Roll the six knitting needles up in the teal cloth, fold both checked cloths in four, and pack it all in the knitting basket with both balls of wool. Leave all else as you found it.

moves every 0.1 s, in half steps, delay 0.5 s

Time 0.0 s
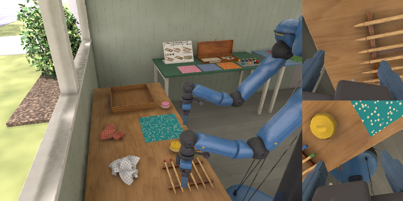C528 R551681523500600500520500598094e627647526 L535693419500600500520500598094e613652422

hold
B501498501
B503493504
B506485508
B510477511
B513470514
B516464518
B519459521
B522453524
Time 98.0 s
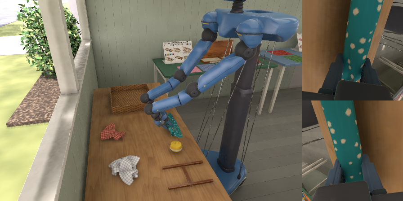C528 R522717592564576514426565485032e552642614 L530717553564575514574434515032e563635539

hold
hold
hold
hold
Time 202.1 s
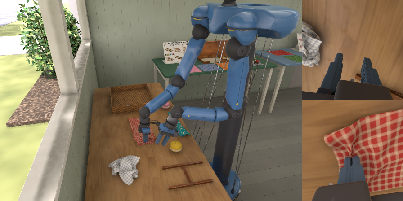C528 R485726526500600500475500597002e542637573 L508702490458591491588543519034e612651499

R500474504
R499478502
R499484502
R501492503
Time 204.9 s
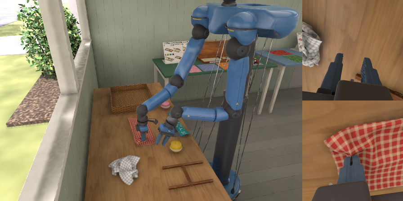C528 R482723526501600500475500597002e540636572 L508702490458591491588543519034e612651499

R500500500500500500540
R500498500499500502529
hold
hold
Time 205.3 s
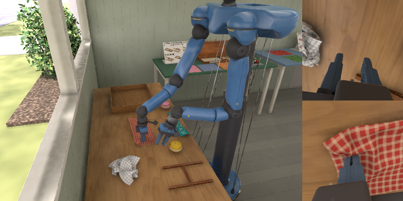C528 R481725526501600500475500597002e539634571 L508702490458591491589542519034e612651499

hold
R504494498
R508490498
R510488499
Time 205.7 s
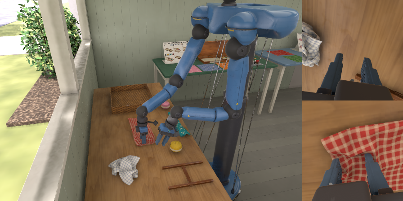C528 R481725526500600499475501597045e539635571 L508702490458591491588542519034e612651499

R508486498
R504490498
R503498499
hold
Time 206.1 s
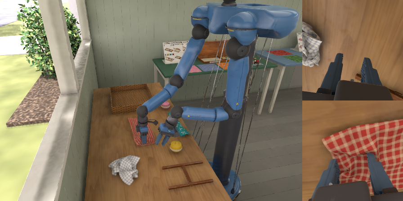C528 R482724525500600499475501597050e540635572 L508702490458591491589542519034e612651499

hold
R500506500503500499500
R499512502504500500500
R497516501504500500500
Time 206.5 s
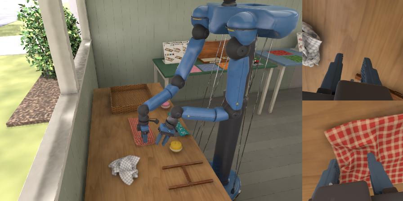C528 R483722525500600499475500597050e542637573 L508702490458591491588543519034e612651499

R497516501
R499512502502500501500
R499508502
R500506500
R500504500
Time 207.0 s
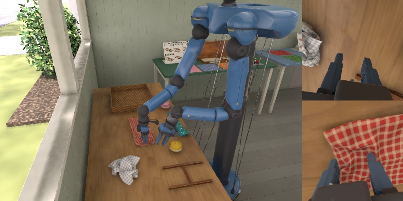C528 R483723525500600501475499597050e541636572 L508702490458591491588543519034e612651499

R500504500
hold
hold
R502504501500500500497
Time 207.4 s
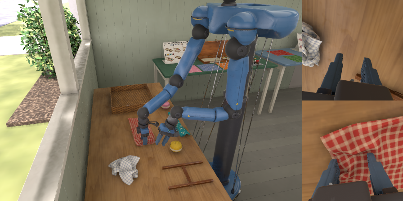C528 R483726525499600503475497597050e539634570 L508702490458591491588542519034e612651499

hold
hold
hold
R501504503503500499497
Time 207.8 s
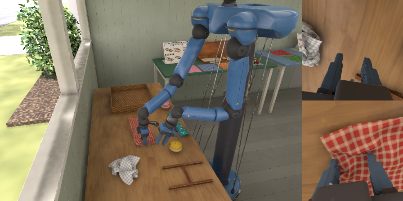C528 R483726525499600502475498597050e539634570 L508702490458590491588543519034e612651499

hold
R501504503500500500497
hold
R501504503502500501497
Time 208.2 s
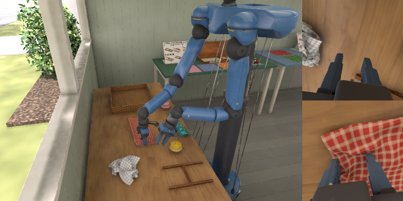C528 R483726525499600502475498597047e539634570 L508702490458591491588543519034e612651499

hold
R502504501501500498497
hold
R502504504502500501497
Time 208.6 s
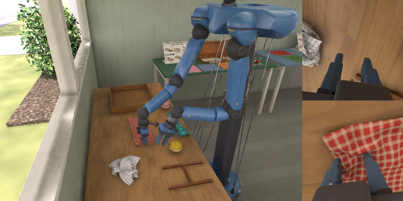C528 R483726525500600502475498597041e539634570 L508702490458591491588543519034e612651499

hold
R502504504501500498497
hold
R501504503502500501497
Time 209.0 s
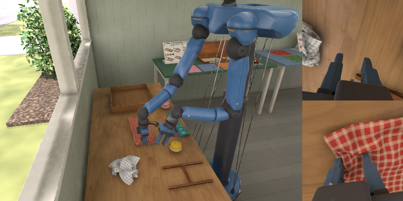C528 R483726525500600502475498597035e539633569 L508702490458590491588543519034e612651499

hold
R502504501500500500497
hold
R501504503501500498497
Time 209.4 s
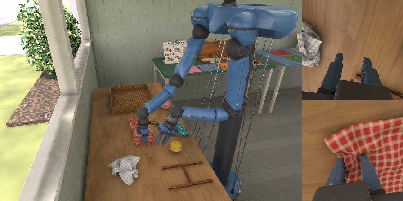C528 R483726525500600502475498597029e539633570 L508702490458591491588543519034e612651499

hold
R502502504502500501497
hold
R502504501500500500497
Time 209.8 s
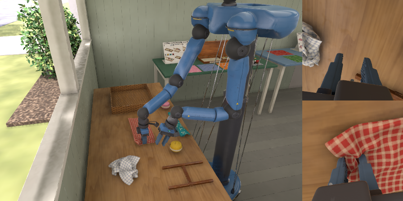C528 R483726525499600502475498597023e539634570 L508702490458590491588543519034e612651499

hold
R502502501500500500497
hold
R502504501501500498497
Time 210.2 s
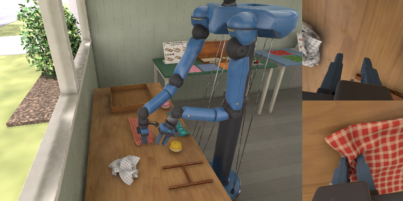C528 R483726525499600503475497597017e539634570 L508702490458591491588543519034e612651499

hold
R501502503500500500497
hold
hold
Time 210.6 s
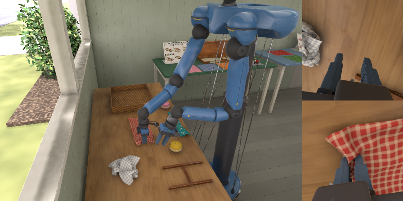C528 R483726525499600502475497597012e539634570 L508702490458591491588543519034e612651499

hold
hold
hold
R501496503500500500497
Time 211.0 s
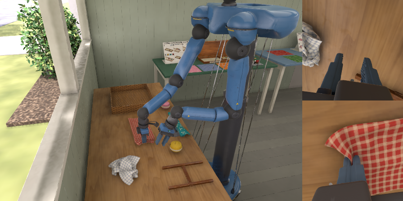C528 R483726525499600503475497597003e539634570 L508702490458591491588543519034e612651499

R500486504
R498476506498500499500
R498472506496500500505
R500470507
R499468509498500499500
R497466515497502498500
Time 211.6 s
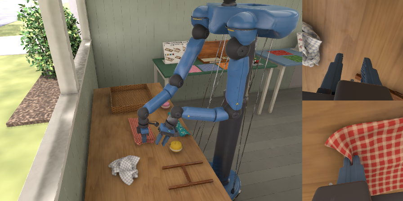C528 R483726526499600503475497597003e539634570 L508702490458591491588542519034e612651499

R496464521496502500500
R494464527496500500500
R495464530495500497500
R494470527
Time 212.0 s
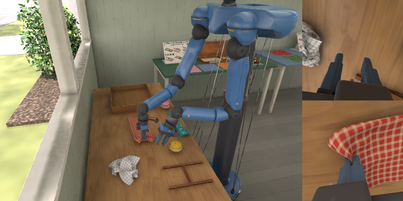C528 R482719527500600500475500597003e542637574 L508702490458591491588542519034e612651499

R497478519497500501500
R498488511
R499496502
hold
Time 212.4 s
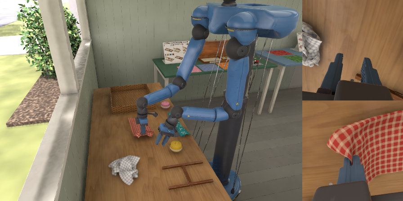C528 R481711532501600497475503597003e546640579 L508702490458591491588542519034e612651499

hold
hold
hold
R498494506498502499500
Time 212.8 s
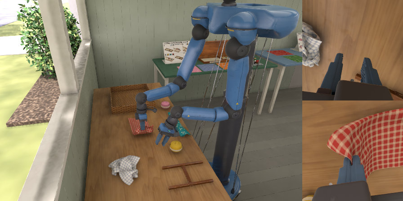C528 R481707536501600495476505597003e547642582 L508702490458591491588543519034e612651499

R497490515497502498500
R496486521494500498500
R495482526492500497500
R495480530492500497500
R494480532491500499500
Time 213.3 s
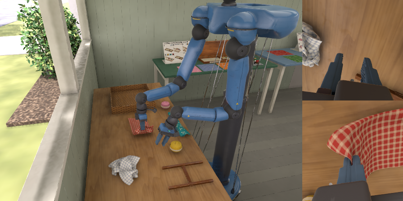C528 R481707536501600495476505597003e547642582 L508702490458591491588542519034e612651499

R493482533491500499500
R493482533491500496500
R493486533491500496500
R493492533491502499500
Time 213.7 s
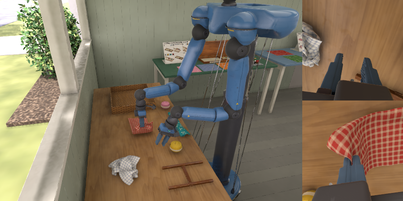C528 R479704541502599490477510597003e548643585 L508702490458591491588542519034e612651499

R494496532491502499500
R495498530492500497500
R495500530492500497500
R492502531491500499500
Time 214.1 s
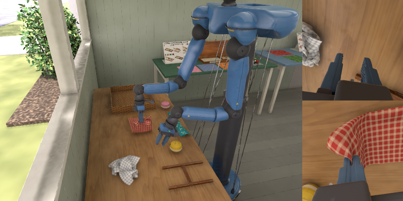C528 R478699548504598483477518596003e549644590 L508702490458591491588543519034e612651499

R492502531489500498500
R494504532489500498500
R494504532491500499500
R495504530492500497500
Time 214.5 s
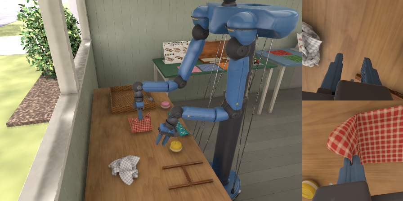C528 R476699555505597476478524594003e549645593 L508702490458591491588543519034e612651499

R495504530492500497500
R493504529494500498500
R493506529494500498500
R493508529493500500500
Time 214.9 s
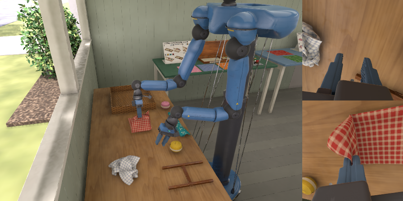C528 R475700562507595469478532592003e549645597 L508702490458591491588542519034e612651499

R494512532493500500500
R495516530494500498500
R495518530494500498500
R493520529494500498500
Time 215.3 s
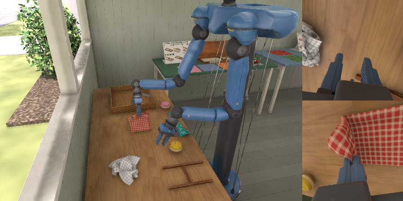C528 R473701569508593463479538590003e548645600 L508702490458591491588543519034e612651499

R494522527494500498500
R494522527496500500500
R494524527496500500500
R494524527494500498500
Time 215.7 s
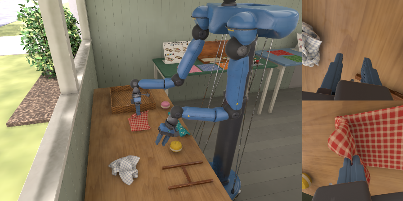C528 R472704575509590458479543588003e546645602 L508702490458591491588543519034e612651499

R494526527494500498500
R496528528496500500500
R494532527496500500500
R494532527496500500500
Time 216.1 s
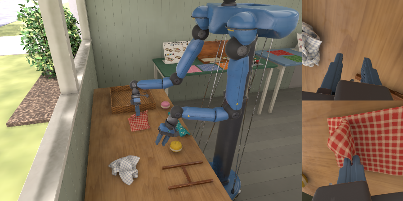C528 R470709582510588454479547586003e544643605 L508702490458591491588542519034e612651499

R496526521
R497520515498500499500
R497510508
hold
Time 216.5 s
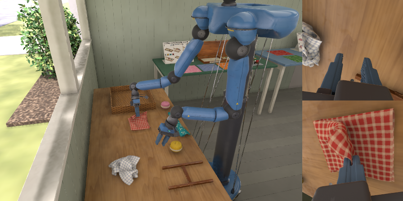C528 R469715588511586450480551584003e539641608 L508702490458591491588543519034e612651499

hold
hold
hold
hold
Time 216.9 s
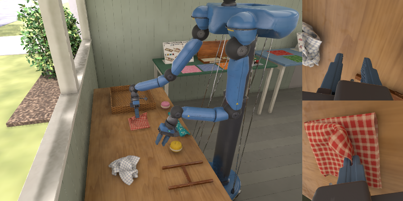C528 R468721592512585448480553582003e534638611 L508702490458591491588542519034e612651499

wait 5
R498500506
R496502509500500500521
hold
hold
hold
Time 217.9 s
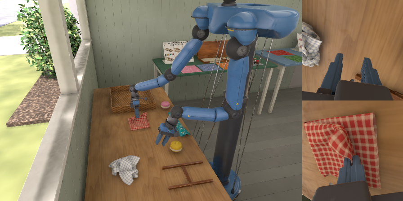C528 R468721592512585448480553582003e533638611 L508702490458591491588542519034e612651499

R502500501
R501498506
R498496511
R496492517502500501500
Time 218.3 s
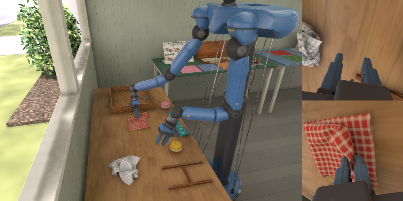C528 R468721593512585448480553582019e532637612 L508702490458591491588542519034e612651499

R497486519503500502500
R498484518504500500500
R496482517504500500500
R499474513506500502500
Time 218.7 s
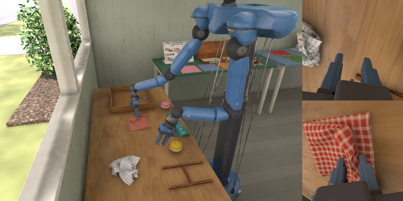C528 R468721594512585448480553582024e532637612 L508702490458591491588542519034e612651499

R501468510511500502500
R503462509513500501500
R506458509514500504500
R507464507512500503500
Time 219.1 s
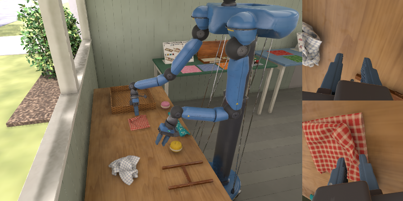C528 R467718598511586451480551584024e533637613 L508702490458591491588542519034e612651499

R506472506509500501500
R502484504
hold
hold
